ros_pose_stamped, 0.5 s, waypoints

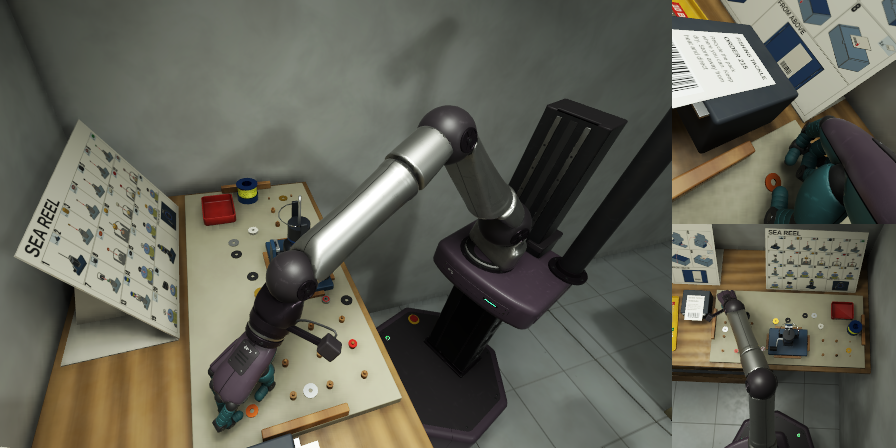R 730 -8 891, -1 3 -100, 98 19 0, 13, tips 17 27 107, 18 67 108, 6 44 74, -10 40 66, -21 39 60. Base. Camera 809 232 1484, -52 -57 -64, -79 61 9
pose: {position: {x: 0.7303, y: -0.0081, z: 0.8907}, orientation: {x: -0.638, y: -0.770, z: -0.009, w: 0.015}}
gripper: {position: 0.0133}
thumb: {thumb_x: 0.0173, thumb_y: 0.0269, thumb_z: 0.1065}
index: {index_x: 0.0175, index_y: 0.0669, index_z: 0.1075}
middle: {middle_x: 0.0060, middle_y: 0.0435, middle_z: 0.0741}
ring: {ring_x: -0.0100, ring_y: 0.0400, ring_z: 0.0662}
little: {little_x: -0.0214, little_y: 0.0388, little_z: 0.0596}
base: {forward: 0.0000, left: 0.0000, turn_left: 0.000}

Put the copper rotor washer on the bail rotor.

pose: {position: {x: 0.7273, y: -0.0066, z: 0.8748}, orientation: {x: -0.638, y: -0.770, z: -0.009, w: 0.014}}
gripper: {position: 0.0138}
thumb: {thumb_x: 0.0173, thumb_y: 0.0267, thumb_z: 0.1066}
index: {index_x: 0.0168, index_y: 0.0675, index_z: 0.1081}
middle: {middle_x: 0.0062, middle_y: 0.0436, middle_z: 0.0739}
little: {little_x: -0.0212, little_y: 0.0388, little_z: 0.0597}
